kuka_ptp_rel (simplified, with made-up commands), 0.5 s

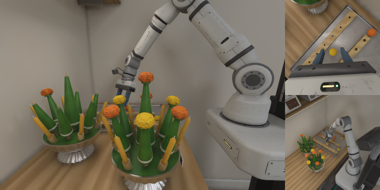R joints 28 35 106 38 40 -106, 582 -173 914, 26 31 -91, 75 -66 -1, 54. Torso joints 506. Base. Camera 441 547 1156, 3 -96 -26, -100 -4 0

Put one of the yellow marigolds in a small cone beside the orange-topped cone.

PTP_REL {A1 1.37, A2 4.98, A3 0.57, A4 4.49, A5 -3.25, A6 -8.94}
